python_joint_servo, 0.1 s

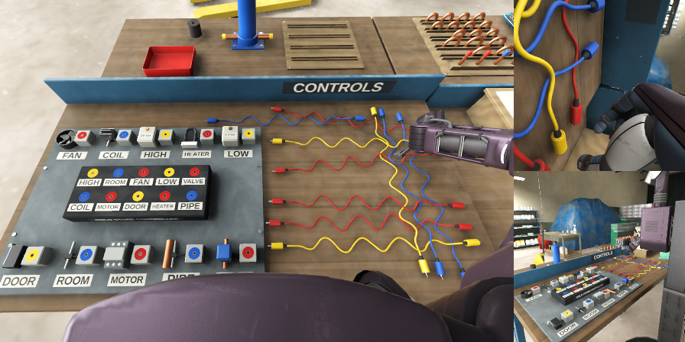R joints 76 58 -123 74 10 -52 61, 528 -521 54, -1 -80 -61, 100 -1 0, 16, tips 12 20 105, 13 59 105, 5 37 63, -8 34 56, -18 32 50. Torso joints 725. Base. Head 0 62. Camera 115 -3 607, 47 0 -88, 0 -100 0
arm.servo_j([1.327, 1.008, -2.145, 1.291, 0.181, -0.906, 1.064])
arm.gripper.move(0.016)
arm.move_thumb(0.012, 0.020, 0.105)
arm.move_index(0.013, 0.059, 0.105)
arm.move_middle(0.005, 0.037, 0.063)
arm.move_ring(-0.008, 0.034, 0.056)
arm.move_little(-0.018, 0.032, 0.050)
torso.move(0.725)
base.move(0.000, 0.000, 0.000)
head.move(-0.001, 1.083)

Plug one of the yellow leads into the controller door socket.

arm.servo_j([1.280, 0.978, -2.137, 1.210, 0.167, -0.859, 1.094])
arm.move_thumb(0.012, 0.019, 0.104)
arm.move_index(0.012, 0.059, 0.105)
arm.move_ring(-0.008, 0.034, 0.055)
arm.move_little(-0.018, 0.033, 0.049)
head.move(0.002, 1.082)
